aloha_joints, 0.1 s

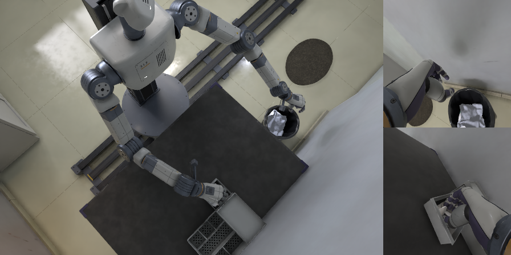R joints 33 14 -14 85 -143 66 153, 678 -154 748, 25 5 -97, 76 61 23, 23, tips 15 28 125, 21 66 125, 4 66 125, -13 64 122, -28 66 110. L joints 41 37 -60 37 4 -21 94, 676 504 533, 31 -1 -95, -73 -64 -23, 15, tips 15 -26 124, 15 -68 125, 6 -43 74, -10 -40 65, -21 -39 59. Torso joints 572. Base. Camera 620 -260 2080, -18 17 -97, 69 72 0
[0.712, 0.641, -1.044, 0.648, 0.068, -0.370, 1.639, 0.15, 0.015, -0.026, 0.124, 0.015, -0.068, 0.125, 0.006, -0.043, 0.074, -0.010, -0.040, 0.065, -0.021, -0.039, 0.059, 0.571, 0.241, -0.241, 1.479, -2.502, 1.145, 2.664, 0.24, 0.015, 0.028, 0.125, 0.021, 0.066, 0.125, 0.004, 0.066, 0.125, -0.013, 0.064, 0.122, -0.028, 0.066, 0.110, 0.572, 0.000, 0.000, 0.000]

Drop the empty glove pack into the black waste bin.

[0.710, 0.662, -1.045, 0.689, 0.084, -0.393, 1.629, 0.15, 0.015, -0.026, 0.124, 0.015, -0.068, 0.125, 0.006, -0.043, 0.074, -0.010, -0.041, 0.065, -0.021, -0.039, 0.059, 0.574, 0.242, -0.241, 1.484, -2.503, 1.152, 2.668, 0.24, 0.015, 0.028, 0.125, 0.021, 0.065, 0.125, 0.004, 0.065, 0.125, -0.013, 0.066, 0.122, -0.027, 0.070, 0.109, 0.572, 0.000, 0.000, 0.001]
